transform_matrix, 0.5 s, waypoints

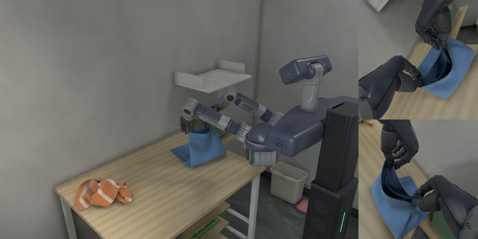R 629 -27 1012, 5 2 -100, 90 43 5, 0, tips 19 43 124, 23 56 127, 8 53 126, -12 47 121, -27 49 110. L 633 99 1011, 4 -3 -100, -84 55 -5, 0, tips 16 -44 124, 22 -53 126, 7 -52 126, -12 -47 122, -28 -49 109. Base. Camera -519 1068 1735, 73 -56 -39, -62 -78 -3
right matrix: -0.427 0.903 0.050 0.629 0.904 0.427 0.017 -0.027 -0.006 0.052 -0.999 1.012; gripper: 0.000; thumb: 0.019 0.043 0.124; index: 0.023 0.056 0.127; middle: 0.008 0.053 0.126; ring: -0.012 0.047 0.121; little: -0.027 0.049 0.110
left matrix: -0.548 -0.836 0.041 0.633 -0.836 0.547 -0.031 0.099 0.004 -0.051 -0.999 1.011; gripper: 0.000; thumb: 0.016 -0.044 0.124; index: 0.022 -0.053 0.126; middle: 0.007 -0.052 0.126; ring: -0.012 -0.047 0.122; little: -0.028 -0.049 0.109
base: 0.000 0.000 0.000

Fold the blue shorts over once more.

right matrix: -0.428 0.903 0.050 0.624 0.904 0.427 0.017 -0.029 -0.006 0.052 -0.999 1.013; thumb: 0.021 0.082 0.101; index: 0.018 0.028 0.114; middle: 0.005 0.039 0.119
left matrix: -0.549 -0.835 0.041 0.627 -0.836 0.548 -0.031 0.097 0.004 -0.051 -0.999 1.012; thumb: 0.021 -0.082 0.100; index: 0.019 -0.027 0.114; middle: 0.005 -0.041 0.119; ring: -0.012 -0.048 0.122; little: -0.028 -0.050 0.109
base: 0.004 0.003 -0.002
